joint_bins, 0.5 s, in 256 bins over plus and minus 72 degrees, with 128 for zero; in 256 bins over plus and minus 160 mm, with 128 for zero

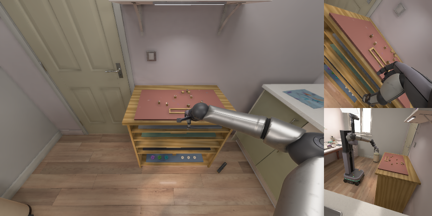R joints 113 48 61 101 -110 -54 61, 574 -144 962, 0 0 -100, 100 2 0, 39, tips 13 4 104, 13 74 106, 5 37 62, -8 33 55. Torso joints 761. Base. Head 0 40. Camera 135 -2 1444, 76 0 -64, 0 -100 0

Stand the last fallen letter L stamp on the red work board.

128 128 128 128 128 128 128 125 128 128 128 128 128 128 128 128 128 128 128 128 117 128 128 128 128 128
